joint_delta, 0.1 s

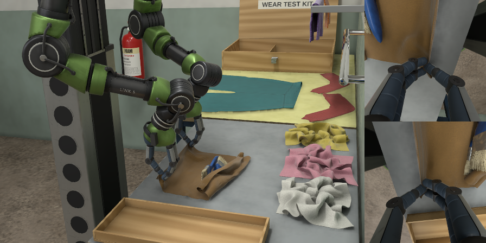R joints -26 -25 98 16 -107 27, 192 -137 849, 5 0 -100, 100 -1 5, 0, tips 0 -6 145, 12 4 146, -12 4 147. L joints -34 -22 97 20 -105 33, 196 104 849, 5 0 -100, -100 1 -5, 0, tips 0 6 145, 12 -5 147, -12 -4 147. Torso joints 824. Base. Camera 628 -1185 1405, -32 89 -34, 95 32 -5

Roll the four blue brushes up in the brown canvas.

R494505464508517499500t500523487i500482491m500482490 L495506464509516496500t500478488i500518491m500516492 B500500500
